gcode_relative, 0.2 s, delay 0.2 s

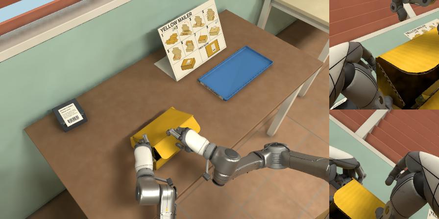R 666 37 953, 78 13 -61, 58 20 79, 30, tips 14 19 122, 16 82 123, 7 47 81, -11 44 71. L 742 107 888, 56 -48 -68, -61 32 -72, 27, tips 15 -21 121, 17 -82 123, 7 -47 80, -11 -44 71. Base. Camera 263 456 1901, 44 -42 -79, -69 -73 0

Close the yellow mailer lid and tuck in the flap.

T1 G91 G1 X0.7 Y-0.7 Z0.0 A0.0 B0.0 C0.0 S29.6
T2 G91 G1 X0.0 Y0.0 Z0.0 A0.0 B0.0 C0.0 S35.8
T2 M100 (thumb) 0.0 1.1 0.0
